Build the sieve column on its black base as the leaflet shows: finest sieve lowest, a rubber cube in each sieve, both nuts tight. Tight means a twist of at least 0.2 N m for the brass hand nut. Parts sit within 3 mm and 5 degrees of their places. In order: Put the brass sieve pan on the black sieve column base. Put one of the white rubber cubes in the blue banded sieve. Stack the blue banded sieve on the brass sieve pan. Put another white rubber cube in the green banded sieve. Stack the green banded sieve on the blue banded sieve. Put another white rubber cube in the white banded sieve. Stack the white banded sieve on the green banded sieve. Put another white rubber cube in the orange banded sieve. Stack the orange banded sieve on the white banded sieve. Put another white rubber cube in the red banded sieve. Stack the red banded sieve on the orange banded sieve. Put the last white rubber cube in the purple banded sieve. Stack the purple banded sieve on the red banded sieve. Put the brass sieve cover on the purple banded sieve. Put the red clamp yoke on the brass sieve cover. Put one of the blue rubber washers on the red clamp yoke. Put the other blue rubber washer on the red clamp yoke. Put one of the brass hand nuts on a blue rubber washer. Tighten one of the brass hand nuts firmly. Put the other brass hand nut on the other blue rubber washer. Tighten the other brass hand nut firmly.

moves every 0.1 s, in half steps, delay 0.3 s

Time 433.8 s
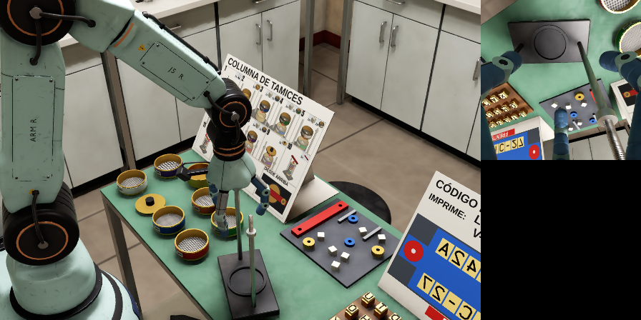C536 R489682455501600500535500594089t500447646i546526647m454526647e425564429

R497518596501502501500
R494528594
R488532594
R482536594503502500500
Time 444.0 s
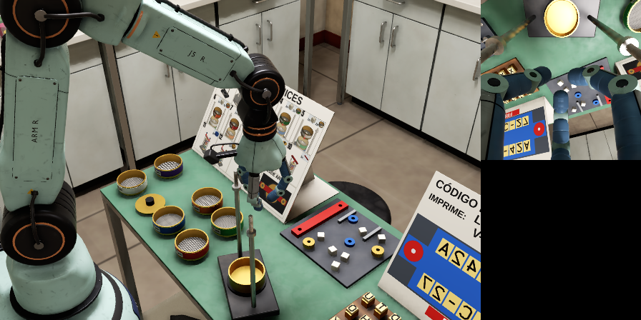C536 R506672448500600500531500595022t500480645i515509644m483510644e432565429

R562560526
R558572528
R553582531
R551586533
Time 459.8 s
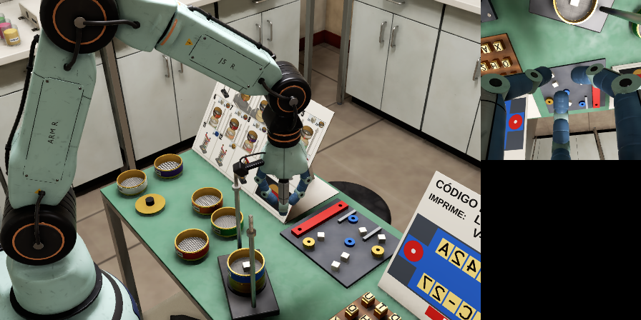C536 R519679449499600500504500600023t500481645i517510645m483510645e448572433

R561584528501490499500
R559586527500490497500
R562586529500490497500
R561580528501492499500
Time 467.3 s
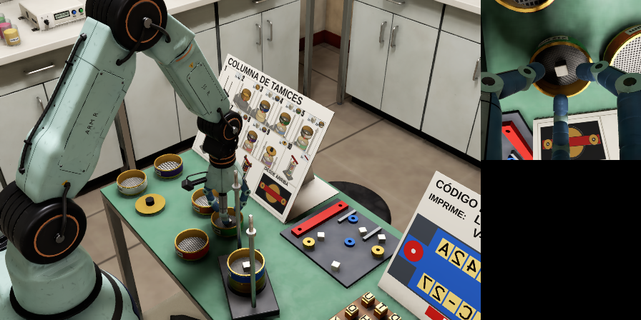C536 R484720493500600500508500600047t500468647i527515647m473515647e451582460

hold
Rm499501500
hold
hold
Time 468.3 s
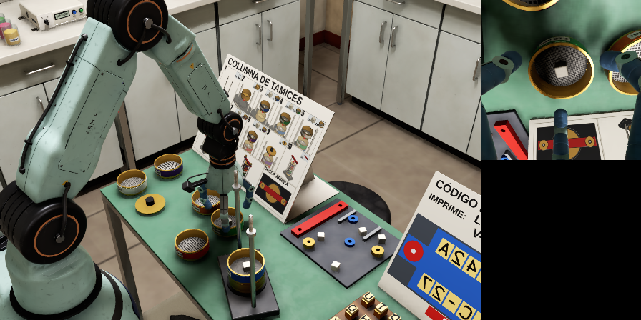C536 R484721493500600500497500600090t500447647i546526647m454526647e452583461

R499518501500496500500
R500506500
hold
Rt500506500i495497500m505497500
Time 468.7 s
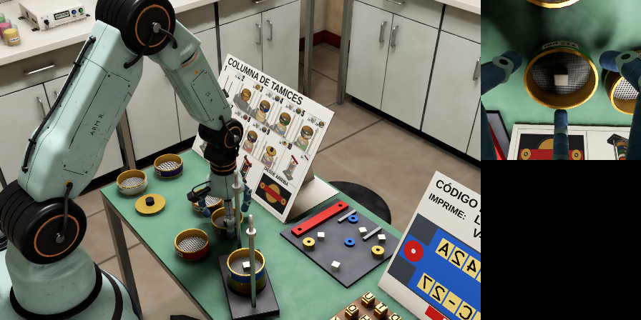C536 R484726493500600500484500599090t500447647i546526647m454526647e454586463

Rt500512500i489494500m510494500
Rt500511500m510494500
Rt500501500i498499500m502499500
Rt500505499i493496499m507496499
Rt500510498i486492497m514492497
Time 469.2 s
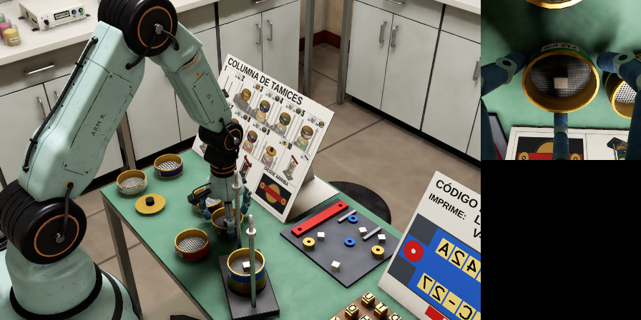C536 R484727493500600500483500599075t500455647i540523647m460523647e454586464

Rt500514497i483490496m517490496
Rt500513497
R500496500
R500474500
R498448496
R489434477500506500500
R478432453500512500500
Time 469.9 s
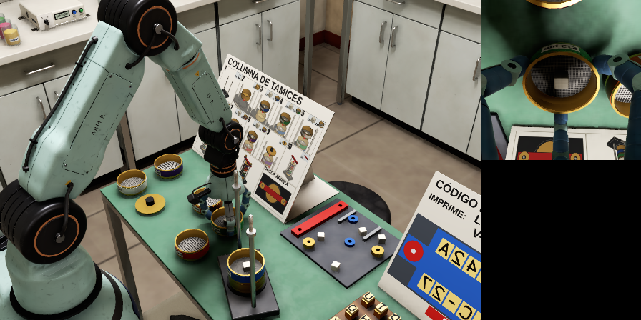C536 R484726493500600500483500599073t500456646i539522646m462522647e454586464

R468442431500516500500
R463454421500518500500
R459458417499520501500
R458458419499520501500
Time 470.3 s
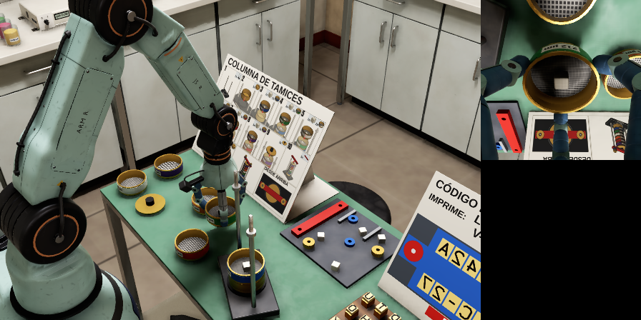C536 R481712486500600501489499599072t500456646i539522646m462522647e446577455

R463460416499520501500
R471464412497522500500
R497474417497522500500
R523486421499520501500
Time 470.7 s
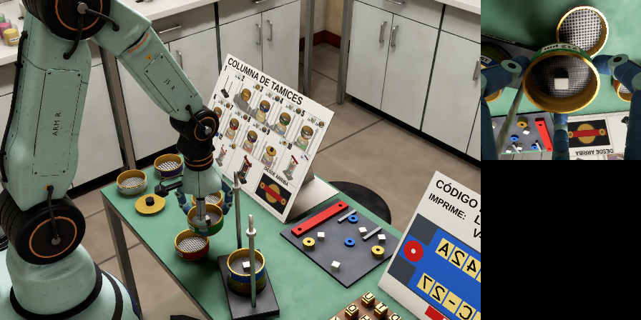C536 R471701466500600501506499600072t500456646i539522646m462522647e431566437

R550498432499518501500
R568508448497518500500
R578514470497516500500
R576516488499512499500
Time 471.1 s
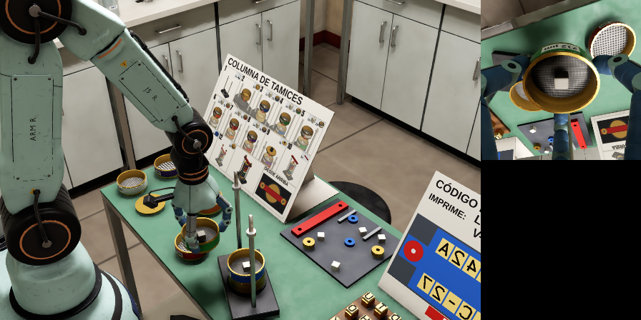C536 R475698449500600501521499598072t500456646i539522646m462522647e427564430

R568516499499510499500
R557516506499508499500
R533510505
R511502502
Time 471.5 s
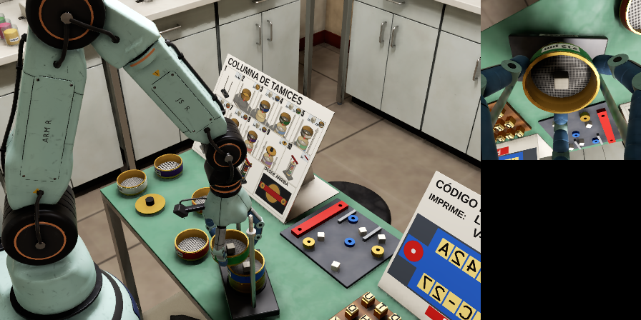C536 R489701445500600501530499595072t500456646i539522646m462522647e437567431

hold
hold
R500516500
R500532500500502500500
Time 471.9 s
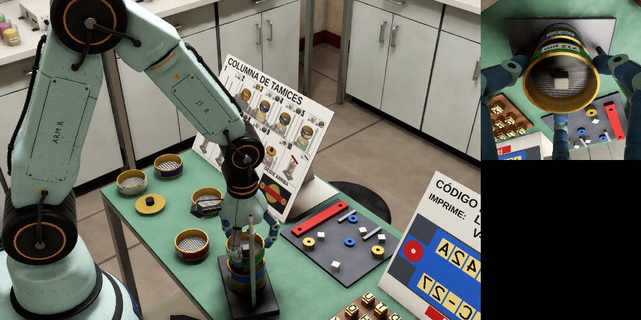C536 R495702446500600500532500595072t500456646i539522646m462522647e444570433

R500532500
R500522500t500509498i488492497m513493497
R500512500t500503500i496497500m504498500
Rt500499500i501501500m499501500
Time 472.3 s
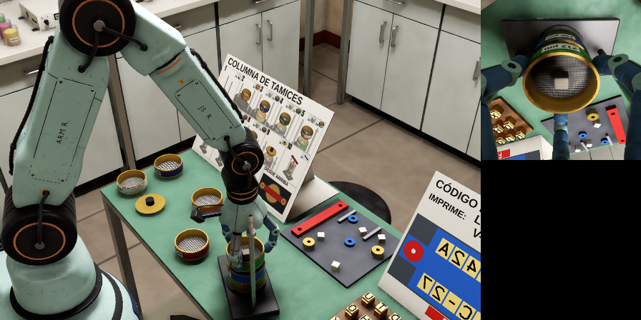C536 R495708446500600500533500594072t500456646i539522646m462522647e448572434

Rt500497500i503502500m497502500
Rt500495500i504503500m496502500
Rt500493500i506504500m494503500
Rt500495500i504502500m496502500
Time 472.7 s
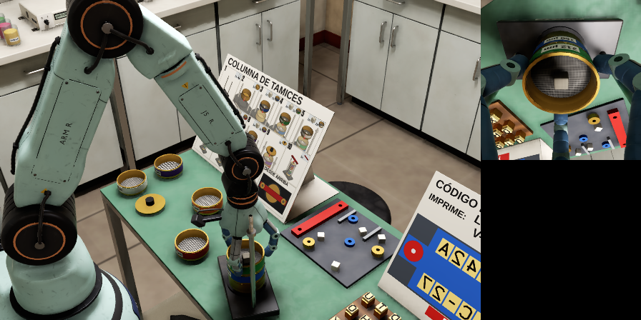C536 R495709446500600500533500594077t500454646i540523646m460523647e449572434

Rt500498500i502501500
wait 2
R500472500
R500444500t500506500i495497500m505497500
R493426502500494500500t500512500i490494500m511494500
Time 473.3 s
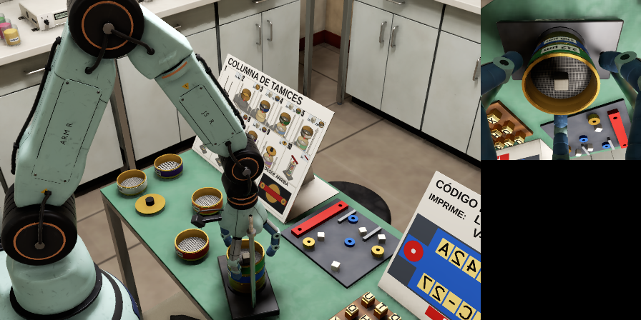C536 R495709446500600500533500594088t500448646i545526647m455526647e449572434

R488422505500490500500t500512500i490494500
R485418508500486500500t500512500i490494500m511494500
R485418508499484501500t500512500i490494500m510494500
R490418508499482501500t500512500i489494500m511494500
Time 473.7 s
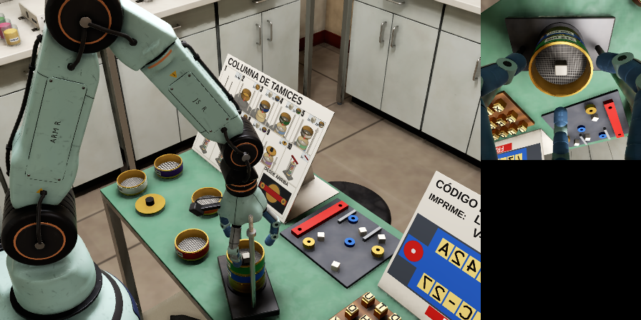C536 R495699446500600500532500595077t500454647i541523647m459523647e440568432

R502422507499482501500t500511500i489494500m511494500
R529440504499480501500t500505500i495498500m505497500
R555462501501478501500t500504500i495497500m505497500
R574490499501480501500t500503499i496498499m504498499
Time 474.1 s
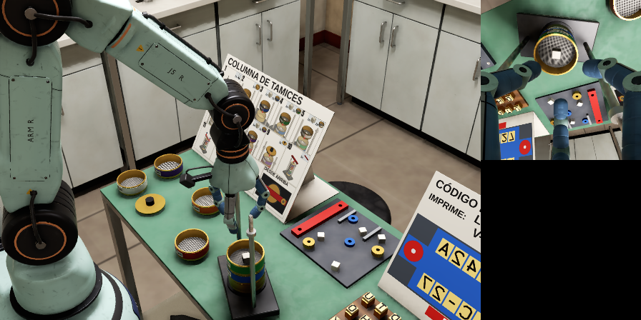C536 R492678448501600500518500598044t500472647i527515647m474515647e423563427

R578514497499484501500t500507498i491495497m509495497
R578530497499488499500t500502499i497498499m503498499
R574538499500488497500t500498501i501500501m498501501
R569548501501488499500
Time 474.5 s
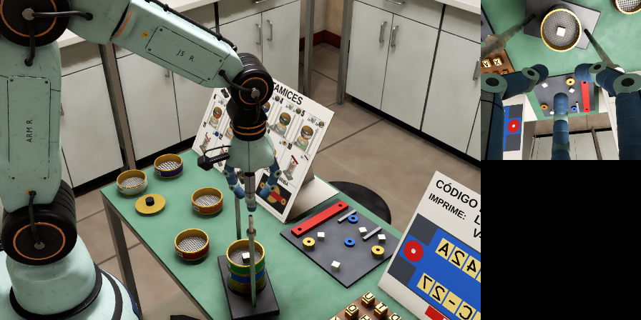C536 R502672448500600501505499600031t500477646i521512647m480512647e429564429

R568558505500490500500
R563570511499490499500
R558580517500488497500
R552586520501488499500
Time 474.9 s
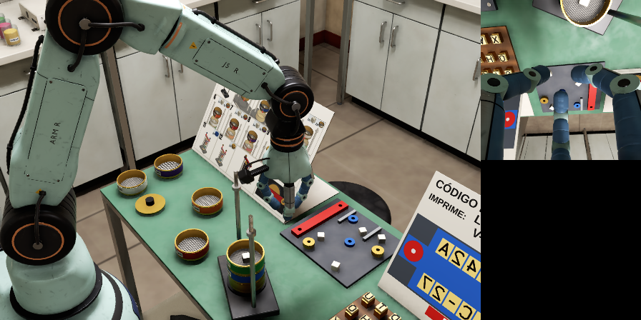C536 R518680448500600500495500600028t500478646i519511646m481511646e445570432

R551588519501488499500
R553588518500488497500
R553584516500488497500
R546570512501490499500
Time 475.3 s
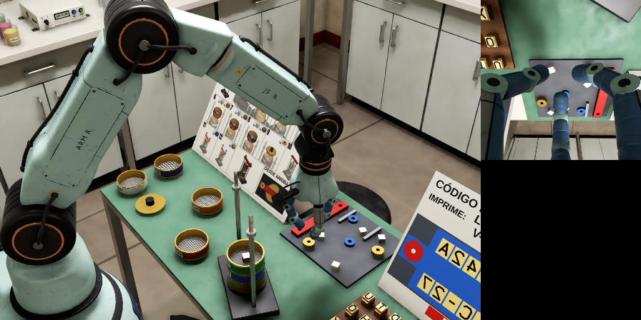C536 R532699452499600500486500599029t500477647i519511647m480511647e467584437

R536552508501494499500
R520528505500496497500
hold
hold
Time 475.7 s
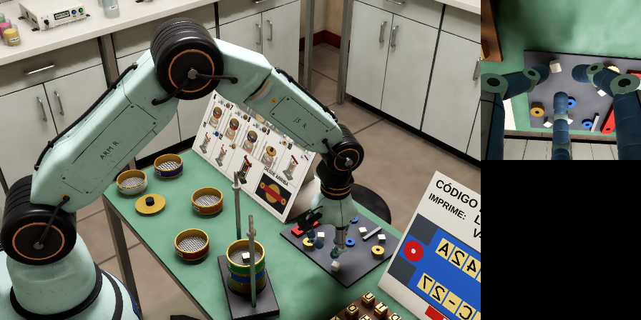C536 R542716454499600500478500597029t500477647i519511647m480511647e479597440

hold
R501516499
R501532499500502500500
R501534499
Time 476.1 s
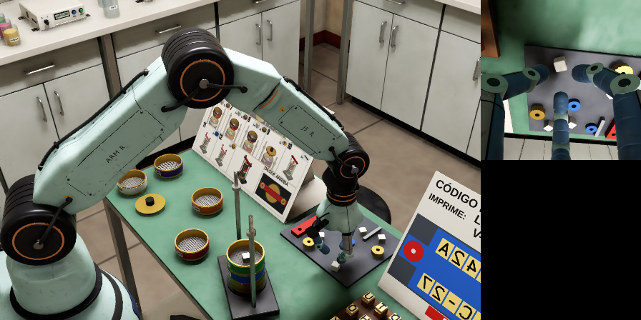C536 R544718455500600500476500597029t500477647i519511647m480511647e479597440

R500524500
R500520500
R500518500
R500510500
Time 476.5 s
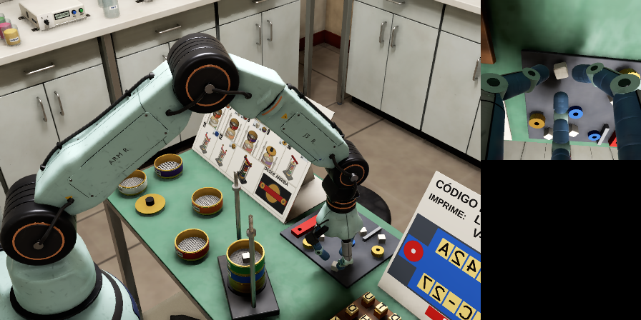C536 R544724455500600500477500597029t500477647i519511647m480511647e482601441

hold
hold
Rt500505500i496498500m504497500
hold
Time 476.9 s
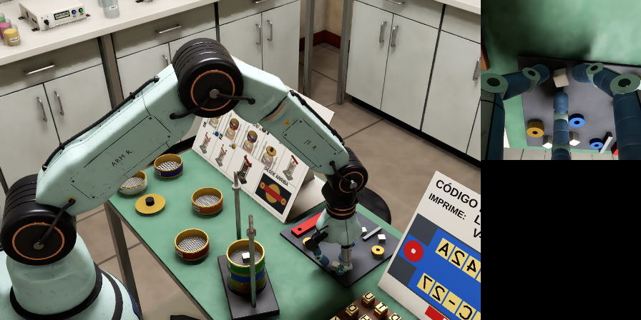C536 R544726455500600500477500597029t500477647i519511647m480511647e483602441

Rt500505500i495498500m505497500
Rt500505500i495497500m505498500
Rt500505500i496497500m505498500
Rt500505500i495497500m505497500
Rt500502499i497498498m504498498
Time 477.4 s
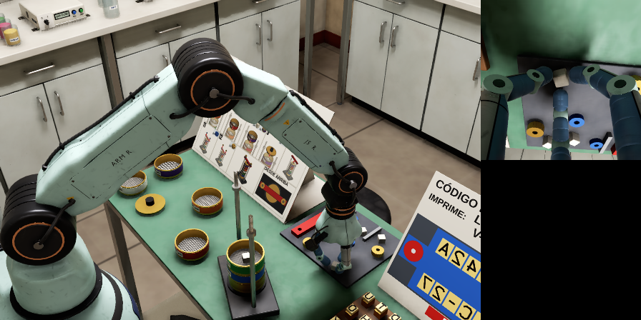C536 R544726455500600500477500597021t500482647i516509647m484509647e483602441

Rt500505496i493496495m507495495
R500492500i493496495m507495495
R500472500t500506497
R492454512i494497497m506497497
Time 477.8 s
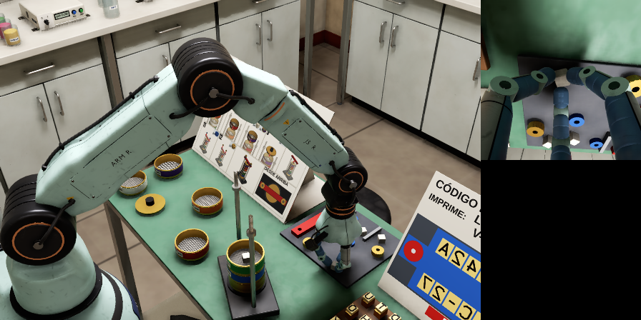C536 R544726455500600500477500597015t500484647i513508647m487508647e483602441

R476446532500504500500
R459454555500506500500
R446470572500508500500
R439482580501508501500
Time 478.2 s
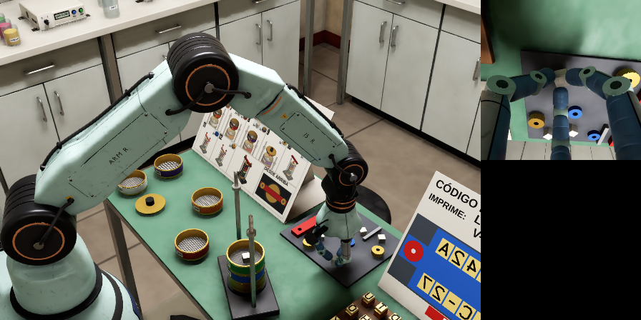C536 R543719456500600500478500597014t500485646i513507646m487508646e478596442

R436486583501508501500
R432488579501508501500
R429490573501508501500
R421494569501508501500
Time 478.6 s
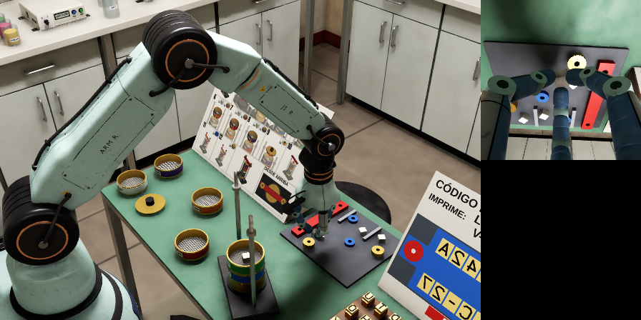C536 R531713472501600500484500599014t500485646i513508646m487508646e469590449

R418498564500508500500
R414502557500508500500t500505498i494496497m506495496
R409504553501508501500
R406506550501508501500
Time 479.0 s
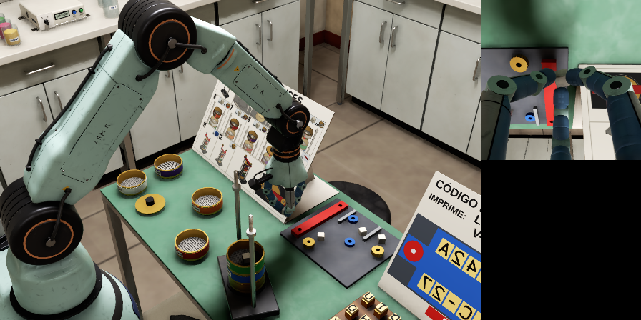C536 R517711486501600500489500599014t500485646i513508646m487508646e462587454

R408506546501506501500
R405508546500506503500
R406506545500508503500
R408506546501508501500
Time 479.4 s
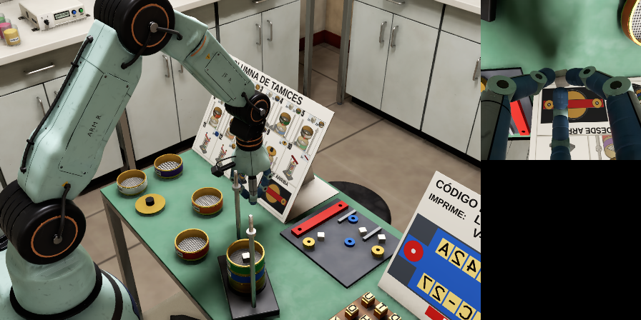C536 R495712499501600500496500600014t500485646i513507646m487507646e451582461

R405504546501506501500
R405504546501506501500
R408502546501508501500
R408502546501508501500
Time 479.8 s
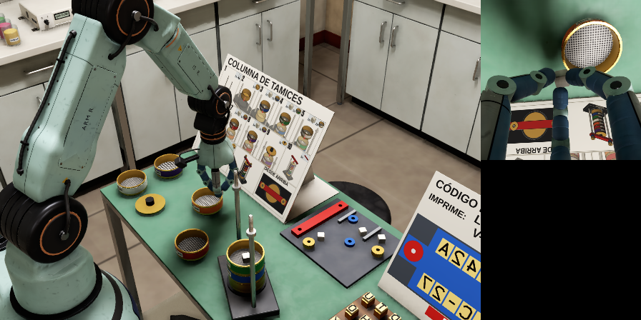C536 R476713508501600500501500600014t500485646i513507646m487507646e444581465

R406502545501506501500
R405502546500506503500
R405500546500508503500i495496497m506497497
R405502546501508501500
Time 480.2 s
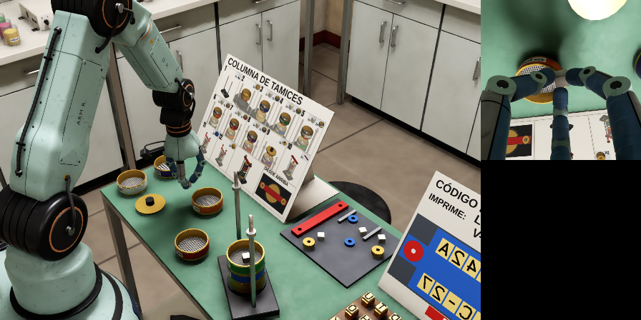C536 R453714518501600500507500600014t500485646i513507646m487507646e432580471

R405502546501506501500
R414502541501506501500
R431502535
R455502524500504503500
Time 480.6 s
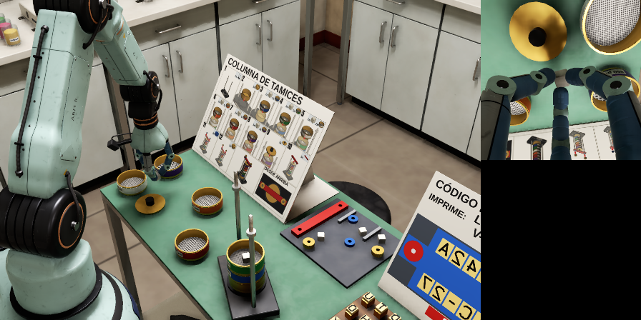C536 R435714527501600500512500599014t500485646i513507646m487507646e425581475

R481502510
R496500502
hold
hold
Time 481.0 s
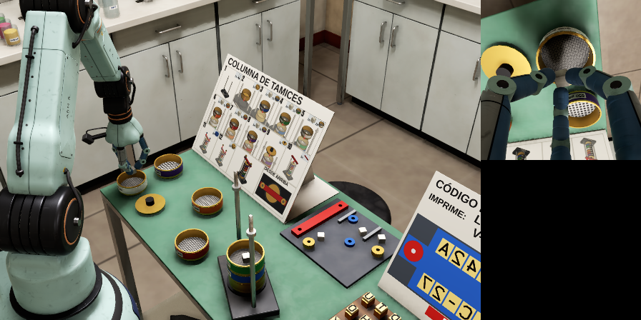C536 R419715534501600500515500599014t500485646i513507646m487508646e417583479

R500520500i494497498m505496498
R497540500
R497544500
R499536501
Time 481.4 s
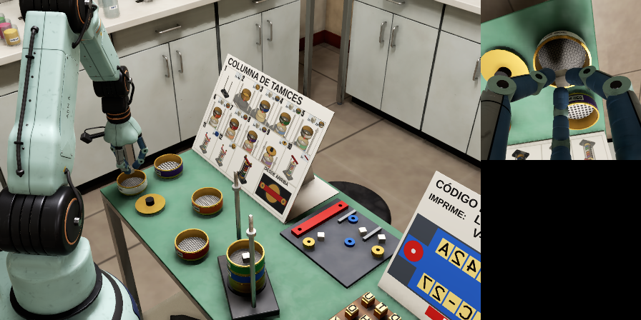C536 R419715534500600500515500599014t500485646i513507646m487508646e417584480

R500528500
R500520500t500505498i496497498m504497498
R500510500t500502499i499499499m502499499
Rt500499500i501501500m499501500
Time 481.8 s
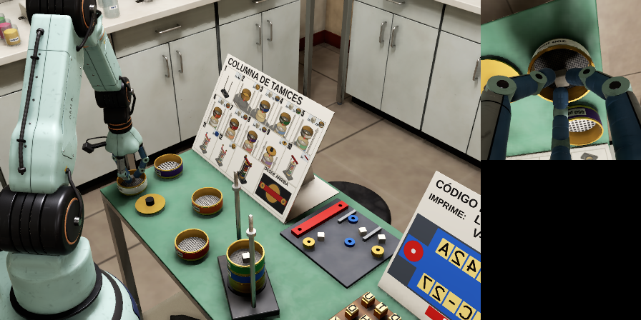C536 R418723535500600500516500599014t500485646i513507647m487507647e417588485

Rt500497500i502501500m498501500
Rt500498500
hold
Ri501501500
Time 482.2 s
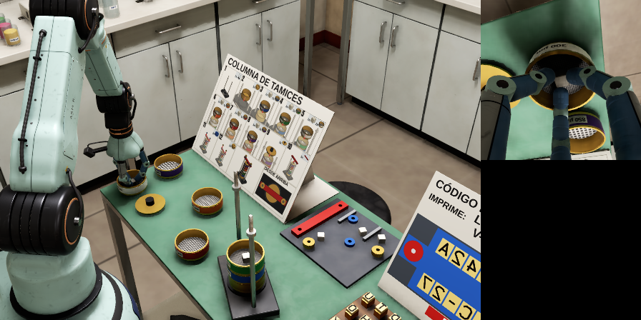C536 R418726534500600500515500599017t500483647i514508647m486508647e418589486

hold
Rt500498500i503502500m498502500
R500488500
R500478500t500498500i502501500
R500472500
R500474500t500494500i505503500m495503500
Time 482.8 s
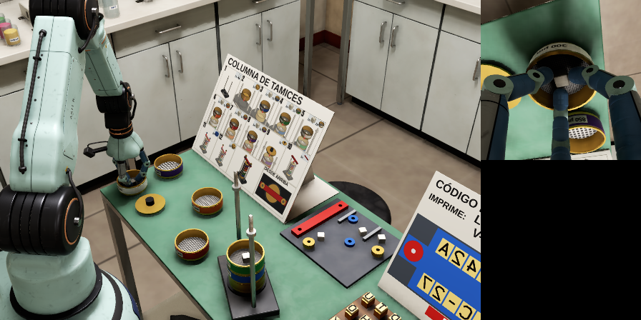C536 R418726534500600500516500599022t500481647i516510647m484509647e418589486

R500486500t500483500i515508500m485509500
R500496500t500475500i525514500m475514500
Rt500474500i523513500m476513500
hold
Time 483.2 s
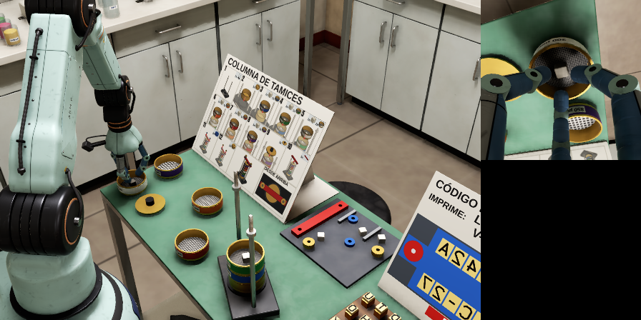C536 R418720534500600500516500599027t500478647i518511647m482511647e417586483

hold
Rt500498500
hold
hold
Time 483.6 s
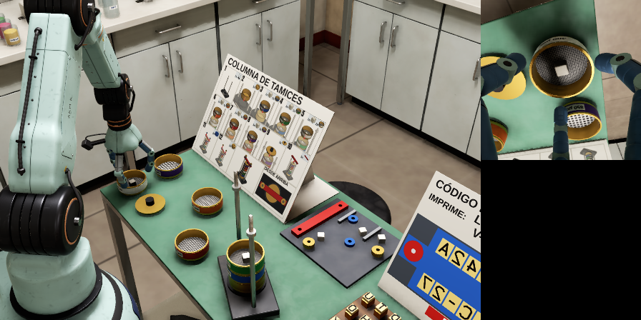C536 R418720534500600500516500599084t500449647i543525647m457525647e417586483

hold
R500502500500486500500
R500506503500470500500
R500512503500466500500
R501516501500468500500
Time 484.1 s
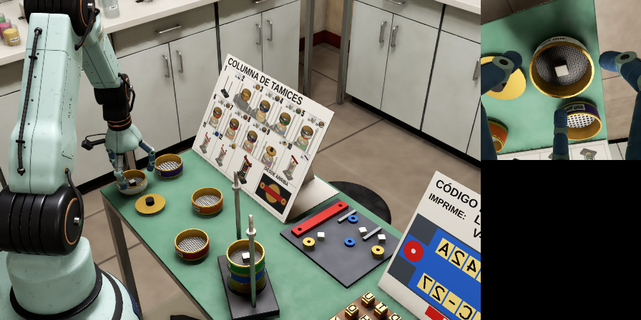C536 R418720534500600500511500599089t500447647i545526647m454526647e417586483

R500526500500478500500
R500532500
R500524500
hold
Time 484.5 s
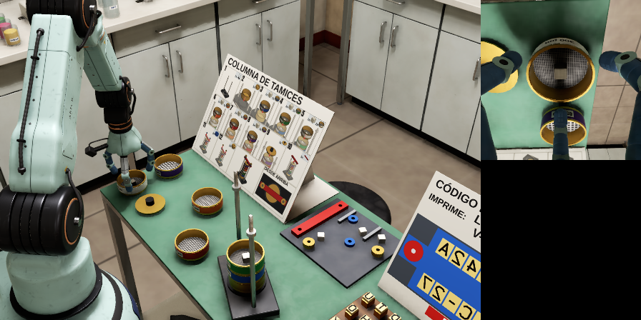C536 R419724535500600500489500599089t500447647i545526647m454526647e418588485

hold
Rt500506500i495497500m505497500
Rt500512500i490494500m510494500
Rt500512500i490494500m510494500
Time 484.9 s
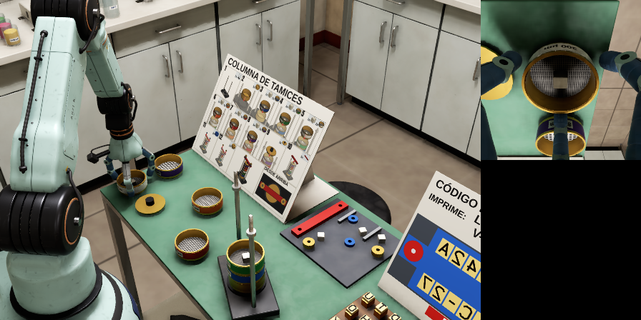C536 R419727535500600500489500599089t500447647i545526647m454526647e418590487

Rt500501500i498499500m502499500
Rt500504499i494496499m507497499
Rt500510498i487492497m513492497
Rt500514497i483490496m517490496
